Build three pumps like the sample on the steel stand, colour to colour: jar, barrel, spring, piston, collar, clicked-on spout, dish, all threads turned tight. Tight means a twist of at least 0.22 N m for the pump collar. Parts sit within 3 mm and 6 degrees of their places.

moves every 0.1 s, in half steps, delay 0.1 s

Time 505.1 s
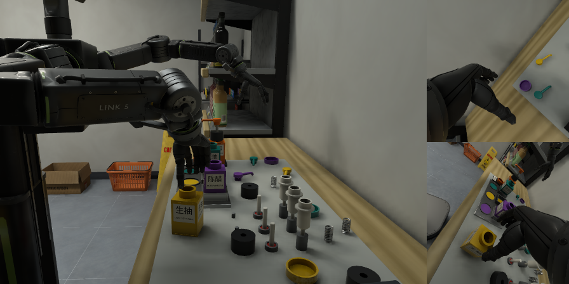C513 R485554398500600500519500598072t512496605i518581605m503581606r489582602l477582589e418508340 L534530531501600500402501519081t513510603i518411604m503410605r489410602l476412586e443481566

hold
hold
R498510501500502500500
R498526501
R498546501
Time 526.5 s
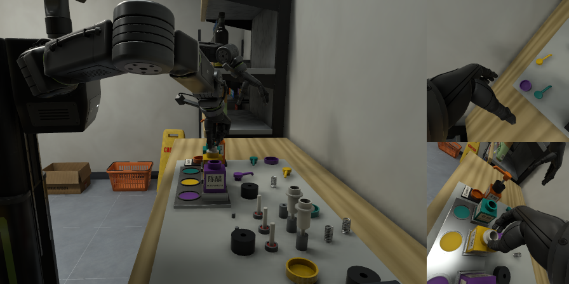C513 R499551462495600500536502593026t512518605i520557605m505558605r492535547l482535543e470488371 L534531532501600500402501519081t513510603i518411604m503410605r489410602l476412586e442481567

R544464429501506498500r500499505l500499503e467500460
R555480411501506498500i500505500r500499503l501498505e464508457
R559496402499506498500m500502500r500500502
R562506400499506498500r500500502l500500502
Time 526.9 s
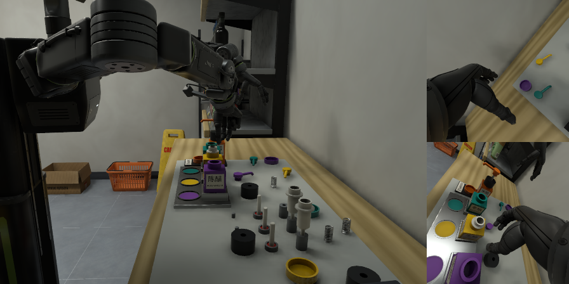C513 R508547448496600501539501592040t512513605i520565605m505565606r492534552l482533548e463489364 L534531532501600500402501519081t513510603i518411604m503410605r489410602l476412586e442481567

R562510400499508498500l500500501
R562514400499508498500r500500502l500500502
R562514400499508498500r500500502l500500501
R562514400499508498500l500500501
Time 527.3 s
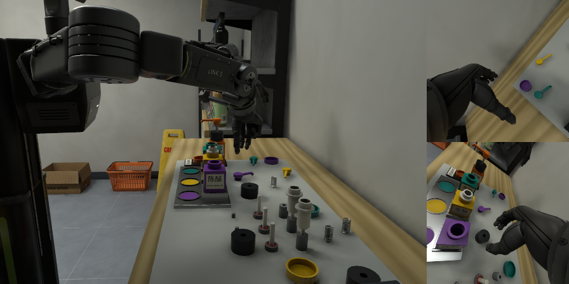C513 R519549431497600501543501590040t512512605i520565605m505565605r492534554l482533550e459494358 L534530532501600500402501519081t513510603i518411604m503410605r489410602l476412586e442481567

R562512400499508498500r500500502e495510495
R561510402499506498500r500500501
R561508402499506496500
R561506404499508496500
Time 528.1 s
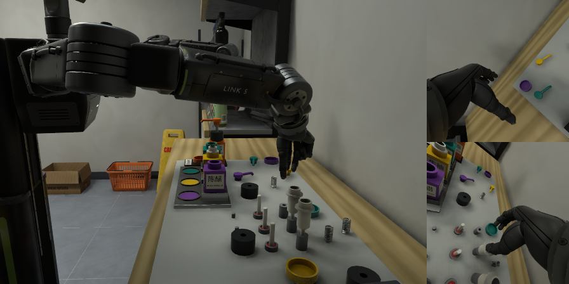C513 R539552401499600501550500587040t512512605i520565605m505565605r492534555l482533550e459498358 L535530531501600500402501519081t513510603i518411604m503410605r489410602l476412586e442481567

R511498480
hold
hold
R498498501500502500500
hold
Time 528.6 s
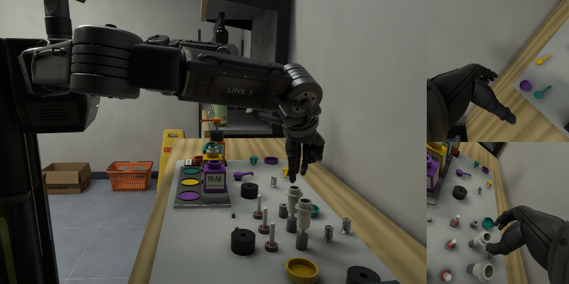C513 R542552397500600500551500586040t512512605i520565605m505565605r492534555l482533550e460498359 L534530531501600500402501519081t513510603i518411604m503410605r489410602l476412586e442480567

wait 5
R497496503
hold
hold
hold
R496510501e509496506
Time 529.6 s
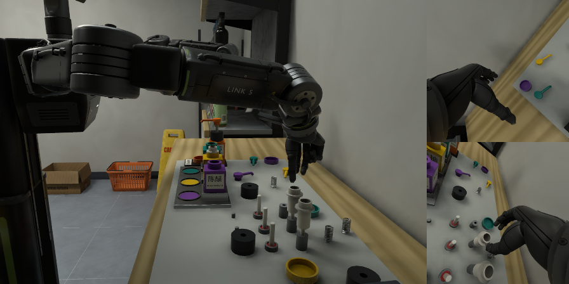C513 R542552397500600500551500586040t512512605i520565605m505565605r492534555l482533550e460498359 L534530531501600500402501519081t513510603i518411604m503410605r489410602l476412586e442481567

R496524501e509500506
R496536501e507508506
R495542503
R495534503
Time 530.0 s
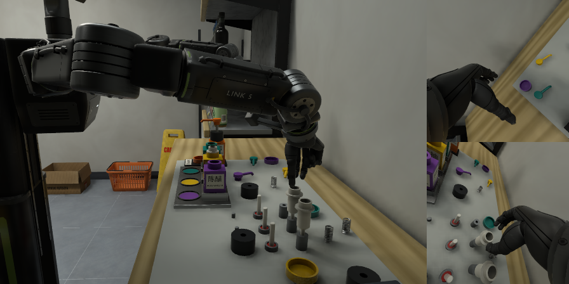C513 R542556397500600500551500586040t512512605i520565605m505565605r492534555l482533550e461499360 L534530531501600500402501519081t513510603i518411604m503410605r489410602l476412586e442481567

R497520503
R498508501
R498502501
hold
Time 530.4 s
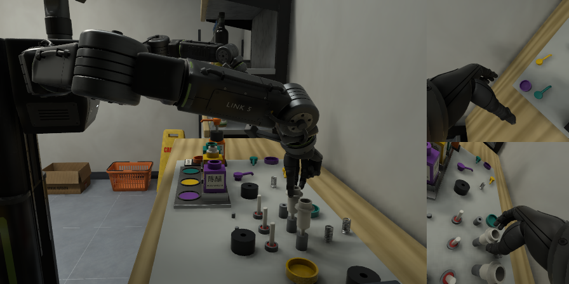C513 R541560397500600500551500586040t512512605i520565605m505565605r492534555l482533550e461500360 L534530531501600500402501519081t513510603i518411604m503410605r489410602l476412586e442481567

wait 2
Rt500506500i500495500m500495500
hold
Ri500495500m500495500
Rt500505500i500494500m500495500
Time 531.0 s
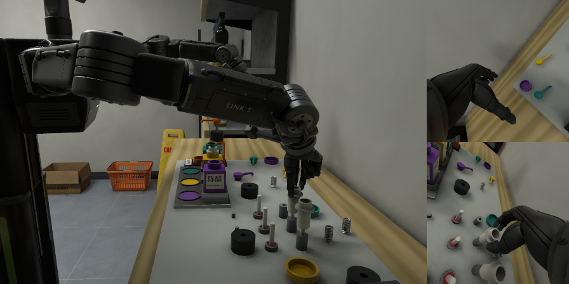C513 R541560397500600500551500586032t512517605i520561605m505561605r492534555l482533550e461500360 L534530531501600500402501519081t513510603i518411604m503410605r489410602l476412586e442481567

Rt500505500i500495500m500495500
Rt500505500i500494500m500495500
Rt500506500i500494500m500495500
Rt500501500i500494500m500499500
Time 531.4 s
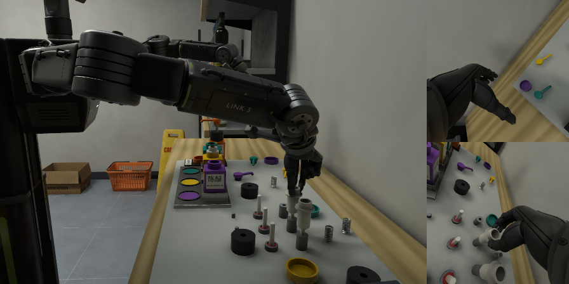C513 R541560397500600500551500586022t512521605i520555606m505557606r492534555l482533550e461500360 L534530531501600500402501519081t513510603i518411604m503410605r489410602l476412586e442481567

Rt500504499i499498499m500498499
Rt501510497i499497498m500496498r500500498l501500499
Rt501512497l501500498
Rt501509498r500500497
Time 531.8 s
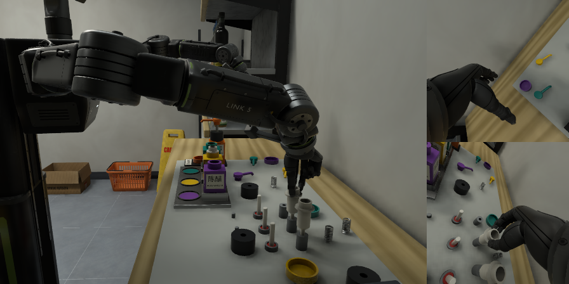C513 R541560397500600500551500586021t512522605i520554605m505556606r492534555l482533549e461500360 L534530531501600500402501519081t513510603i518411604m503410605r489410602l476412586e442481567

Rm500495498l500500498
R496494501r500500498l500500498
R496478501r500500498
R496454501
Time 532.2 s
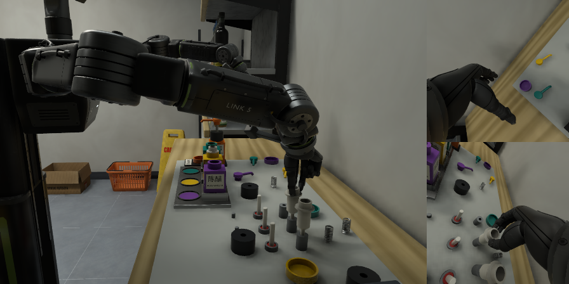C513 R541560397500600500551500586021t512522605i520555605m505557606r492534552l482533547e461500360 L535531531501600500402500519081t513510603i518411604m503410605r489410602l476412586e442481567

R495426503i499496499r500500498l500501498
R492404506500498500500
R483390516500496500500
R470386529t501505499m500499500r500501499l500501499e486462492
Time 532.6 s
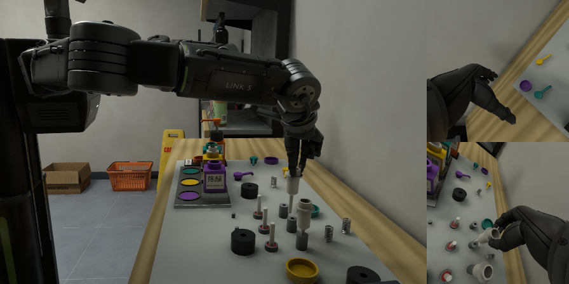C513 R541545398500600500551500586019t512523605i520555605m505554604r492534550l482534545e459496358 L534530531501600500402500519081t513510603i518411604m503410605r489410602l476412586e442481567

R450398549500494500500t501507498i499495499m500499500e482462489
R433414565500492500500t501508498i499494499r500501499
R419440578500490500500t501509498m500497499r500501499l500500499
R411460586500490500500t501509498i499493498
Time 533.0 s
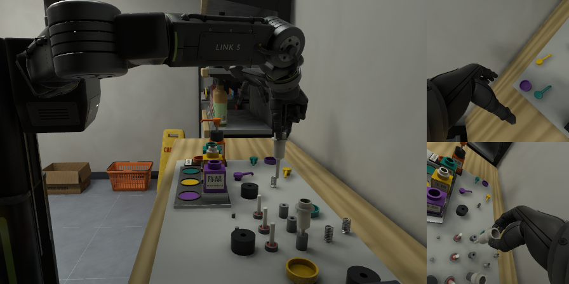C513 R531530408501600500547500588019t512523604i520555606m505554605r492535549l482535544e454491355 L534531531501600500402500519081t513510603i518411604m503410605r489410602l476412586e442480567

R406478591499490502500t502510498r500501499
R405490593501490502500r500501499l500500499
R405500595501490502500
R405504593502490501500e496492499
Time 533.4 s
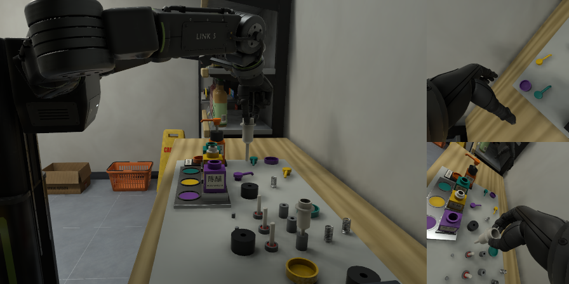C513 R515527423500600499542500591018t513523605i520555605m505554605r492536548l481535543e451490353 L534530531501600500402500519081t513510603i518411604m503410605r489410602l476412586e442480566

R414508583502490501500
R425512571502490501500
R444518554501492502500
R461520537501494502500
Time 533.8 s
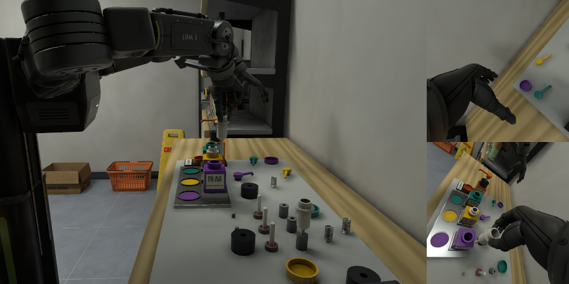C513 R503529434501600500538500593018t513523605i520555605m505554605r492536548l481535543e451489353 L534530532501600500402501519081t513510603i518411604m503410605r489410602l476412586e443480566

R478514519
hold
Rt500509497r499500499
hold
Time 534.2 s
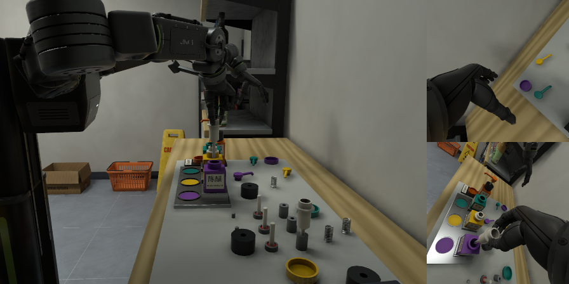C513 R500531437500600500536500593018t513523605i520555605m505554605r492536547l481535543e451490353 L534531532501600500402500519081t513510603i518411604m503410605r489410602l476412586e443480566

hold
hold
R499516504499498498500
R499534504
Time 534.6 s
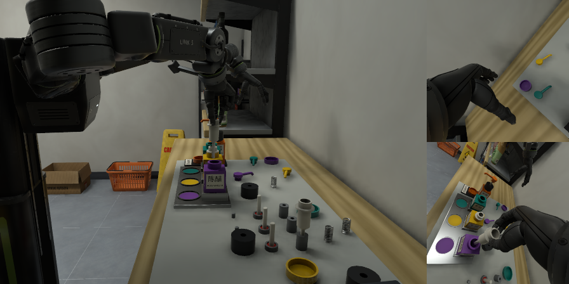C513 R500532438500600500536500593018t512523604i520555605m505554605r491536547l481535543e452490353 L534530532501600500402501519081t513510603i518411604m503410605r489410602l476412586e442480566

R499554504
R498564501
R498560499
R496546499
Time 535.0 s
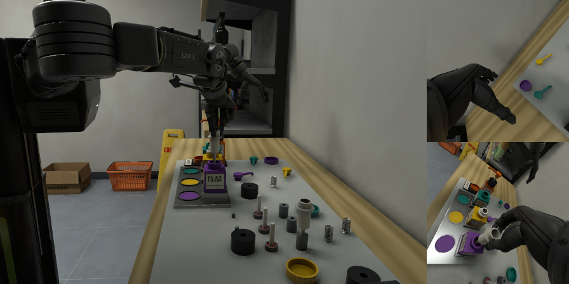C513 R500542438501600500535500594018t512523604i520555605m505554605r491536547l481535543e452493354 L534531532501600500402501519081t513510603i518411604m503410605r489410602l476412586e442480566

R496530501
R496522501
R498524501
R498530501
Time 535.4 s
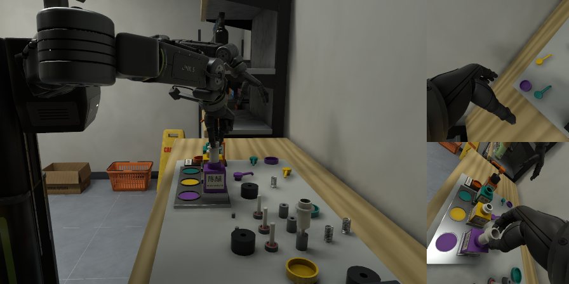C513 R500547438501600500535500594018t512523604i520555605m505554605r491536547l481535543e453494354 L534530532501600500402501519081t513510603i518411604m503410605r489410602l476412586e442480567

R498536501e509500506
R496540501
R496534499
R496524499t502509498
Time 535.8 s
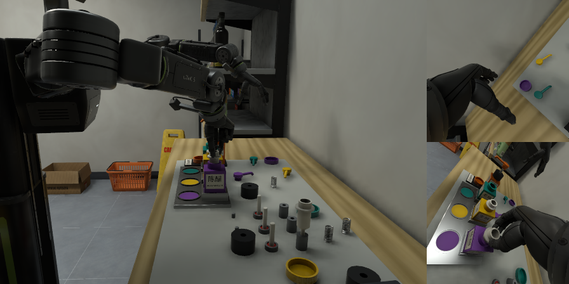C513 R500554438501600500535500594018t512523604i520555605m505554605r491536547l481535543e454495354 L534531532501600500402501519081t513510603i518411604m503410605r489410602l476412586e442481566

R498512501
R498506501
hold
hold
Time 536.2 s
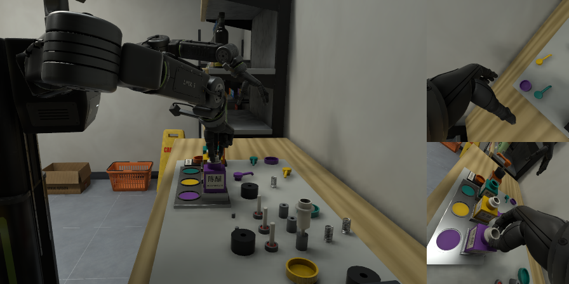C513 R500555438501600500535500594018t512523604i520555605m505553605r491536547l481535543e454495354 L534530532501600500402501519081t513510603i518411604m503410605r489410602l476412586e442480566

Rt501507498i500495498
Rt500502500i500498500m500499500
Rt500499500i500501500m500501500
R498496501t500499500m500502500
R498478499t500498500i500502500m500503500
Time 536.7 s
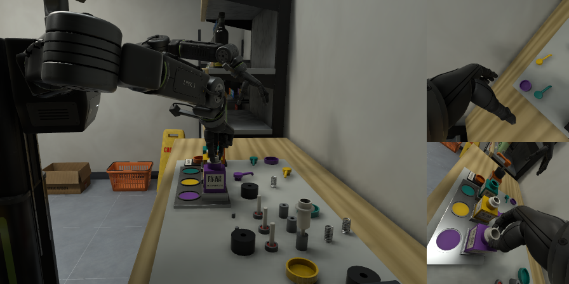C513 R500556438501600500535500594021t512522604i520556605m505554605r491536547l481535543e454495354 L534531532501600500402501519081t513510603i518411604m503410605r489410602l476412586e442481566

R501460496t500498500i500503500m500503500
R514450477501504498500t500495500i500506500m500506500r500499501l500500501
R531452454500508500500t500493500i500508500m500509500
R550466430500512500500r500498505l501498504
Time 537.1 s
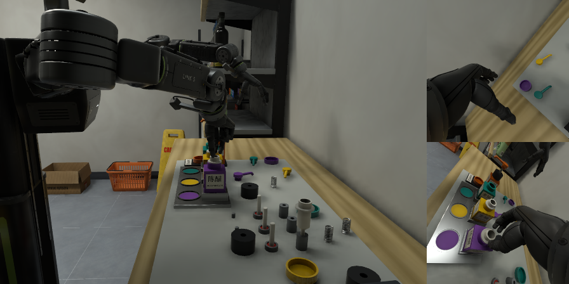C513 R501549436501600500536500593028t512518604i520560605m505559605r491536547l481535543e451495353 L534531532501600500402501519081t513510603i518411604m503410605r489410602l476412586e442481566

R562484413500514500500t501496500i500504500r500499504l501499503
R569500404500516500500l501499505
R570510401498516499500r500500502
R570514401498516499500l500499503
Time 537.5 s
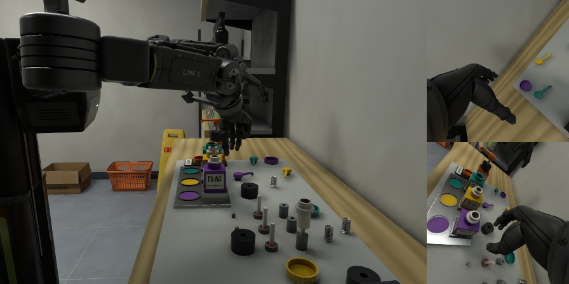C513 R512547421501600500544500590039t513514604i520565605m505565605r491534552l482533547e448496350 L534530531501600500402501519081t513510603i518411604m503410605r489410602l476412586e442481566

R569516403498516499500r500500502l500500501e505500503
R569514403500516500500l500500501
R571512403500516500500r500500502
R572512401498516499500
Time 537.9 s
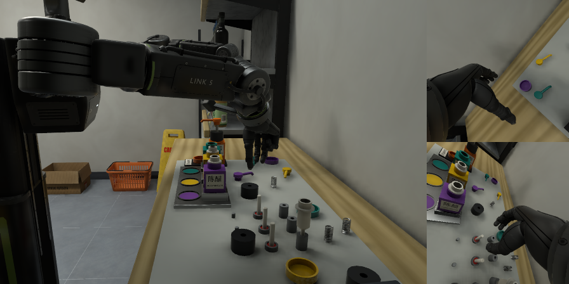C513 R525550404500600500552500585039t513513604i520566605m505565605r491534554l482533549e449497351 L534530531501600500402501519081t513510603i518411604m503410605r489410602l476412586e442480567

R571510405498516499500
R562506413499518498500r500500501
R553504425499518498500
R540502442499514498500
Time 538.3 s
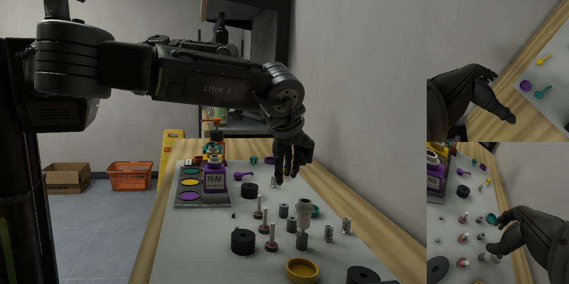C513 R537552388500600501560500580039t513513604i520566605m505565605r491534555l482533550e453498354 L535531531501600500402501519081t513510603i518411604m503410605r489410602l476412586e442480567

R529500460498512499500
R516498479e519496513
Re508492508
hold
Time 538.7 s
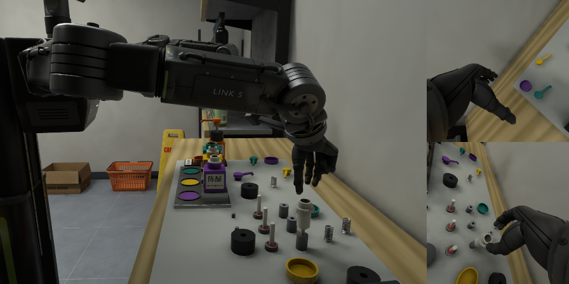C513 R542552381500600500565500576039t513513604i520566605m505565605r491534555l482533550e456498356 L535530531501600500402501519081t513510603i518411604m503410605r489410602l476412586e442480567

hold
R498496501
hold
R498504501
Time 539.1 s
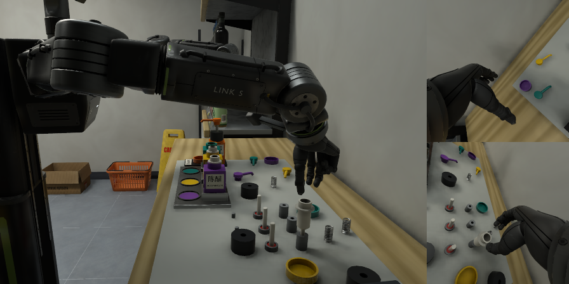C513 R542552381500600500565500576039t513513604i520566605m505565605r491534555l482533550e456497356 L534530531501600500402501519081t513510603i518411604m503410605r489410602l476412586e442481567

R497516503
R495530503
R495540503
R496538501
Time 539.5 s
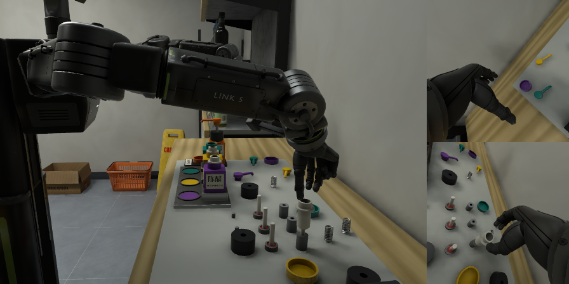C513 R542556381500600500565500576039t513513604i520566605m505565605r491534555l482533550e456499356 L534530531501600500402501519081t513510603i518411604m503410605r489410602l476412586e442481567

R498526501
R498514501
hold
hold
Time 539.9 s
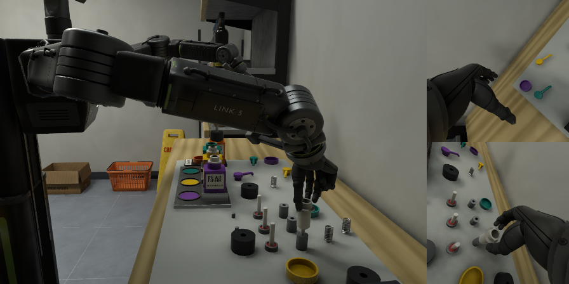C513 R542560381500600500565500576039t513513604i520566605m505565605r491534555l482533550e457500356 L535530531501600500402501519081t513510603i518411604m503410605r489410602l476412586e442481567

hold
Rt500503500i500497500m500498501
Rt500505500i500495500m500496501
Ri500495500m500496500
Rt500504500i500495500m500494500
Rt500504500i500495500m500494500
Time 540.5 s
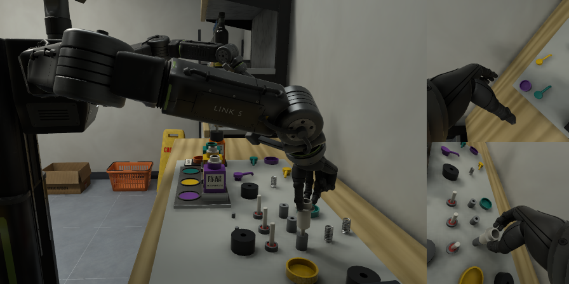C513 R542560381500600500565500576030t513518604i520560605m505561605r491534555l482533550e457500356 L534530531501600500402501519081t513510603i518411604m503410605r489410602l476412586e442481567

Rt500504500i500495500m500495500
Rt500504500i500494500m500495500
Rt500504500i500494500m500494500
Rt500499500i500494500m500499500
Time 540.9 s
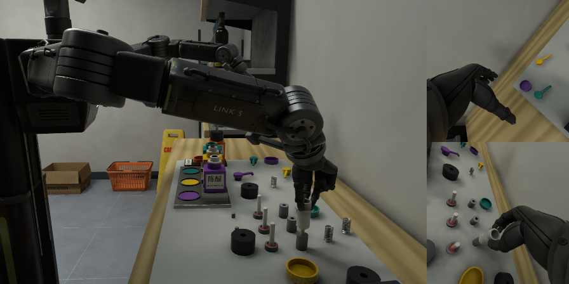C513 R542560381500600500565500576022t513521605i520554606m505556606r491534555l482533550e457500356 L534530531501600500402501519081t513510603i518411604m503410605r489410602l476412586e442481567

Rt500503499i500499499m500498499
Rt500509498i499498499m500497498r500500499l501500499
Rt501512497m500496498r500500497l501500498
Rt501509498
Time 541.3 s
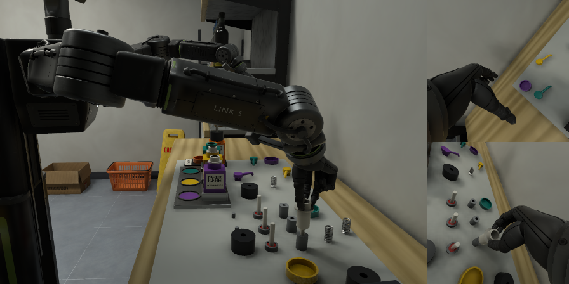C513 R542560381500600500565500576021t513521604i520554606m505556606r491534554l482533549e457500356 L534530531501600500402500519081t513510603i518411604m503410605r489410602l476412586e442481567

R495494503t501507499l501500498
R495478503i499496499r500500498l500500498
R495456503t500507499i499495499r500500498
R497426503
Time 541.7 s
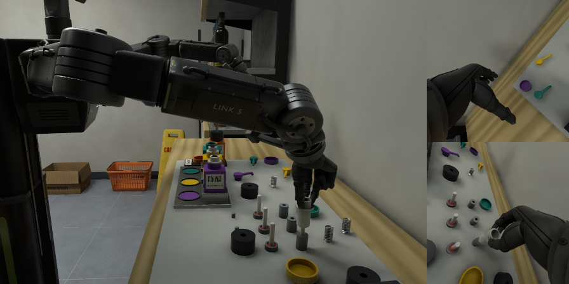C513 R542557381500600500565500576019t513522604i520555606m505554605r491534552l482533546e456499356 L535531531501600500402500519081t513510603i518411604m503410605r489410602l476412586e442481567

R493406511i500494498r500500498l500500498
R486396529e493468496
R476398552e487464494
R467412578t502508498m500498500r500501499l500501499
